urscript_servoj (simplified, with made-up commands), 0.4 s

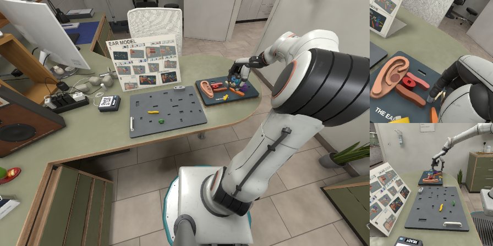R joints 27 14 96 21 64 -76, 629 -137 115, -7 16 -99, 96 29 -2, 40, tips 21 24 177, 21 109 178, 9 61 105, -14 57 93, -30 55 85. Torso joints 297. Camera 13 156 602, 56 0 -83, 0 -100 0
servoj([0.4703, 0.2362, 1.6746, 0.3614, 1.1193, -1.3252])
rq_move(179)
set_thumb([0.021, 0.024, 0.177])
set_index([0.021, 0.109, 0.178])
set_middle([0.009, 0.061, 0.105])
set_ring([-0.014, 0.057, 0.093])
set_little([-0.030, 0.055, 0.085])
set_torso([0.297])

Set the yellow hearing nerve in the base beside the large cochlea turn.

servoj([0.5284, 0.1866, 1.7923, 0.5264, 1.0676, -1.1830])
rq_move(180)
set_middle([0.009, 0.062, 0.105])
